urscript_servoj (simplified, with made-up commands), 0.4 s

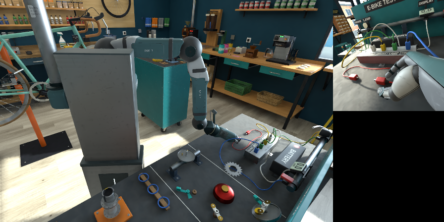R joints 98 80 93 -55 67, 8 -626 25, 46 -67 -58, -82 -57 -1, 16, tips 15 25 124, 15 69 125, 6 43 74. Torso joints 857. Base. Camera -698 -192 597, 87 -7 -49, -7 -100 2
servoj([1.7128, 1.3949, 1.6249, -0.9623, 1.1686])
rq_move(213)
set_thumb([0.015, 0.025, 0.124])
set_index([0.015, 0.069, 0.125])
set_middle([0.006, 0.043, 0.074])
set_torso([0.857])
set_base([0.000, 0.000, 0.0000])

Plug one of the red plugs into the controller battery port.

servoj([1.7096, 1.4517, 1.5034, -0.8975, 1.1704])
set_middle([0.006, 0.044, 0.073])
set_base([0.000, 0.000, 0.0002])
